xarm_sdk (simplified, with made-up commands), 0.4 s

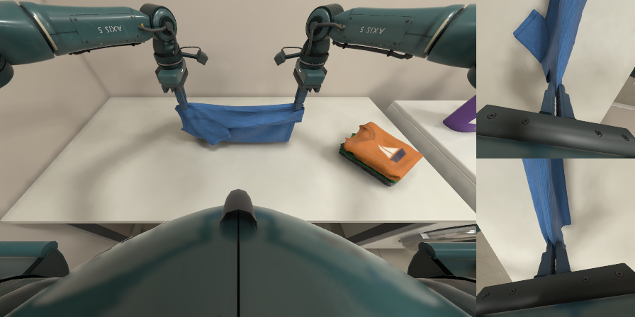R 566 -195 1004, -1 0 -100, 100 0 -1, 5. L 565 179 1004, 0 -1 -100, -100 -1 0, 5. Base. Head 0 52. Camera 105 0 1306, 62 0 -79, 0 -100 0
right.set_servo_cartesian([565.6, -194.8, 1003.7, -179.4, 0.1, 90.1])
right.set_gripper_position(36)
left.set_servo_cartesian([565.1, 178.6, 1004.3, -179.9, -0.4, -89.7])
left.set_gripper_position(40)
base.move(0.0, 0.0, 0.0)
head.move(0.1, 51.9)

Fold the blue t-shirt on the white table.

right.set_servo_cartesian([566.2, -195.4, 1004.2, -179.5, 0.2, 90.1])
right.set_gripper_position(50)
left.set_servo_cartesian([565.8, 178.9, 1004.6, -179.8, -0.3, -89.7])
left.set_gripper_position(50)
base.move(0.0, -0.1, 0.0)
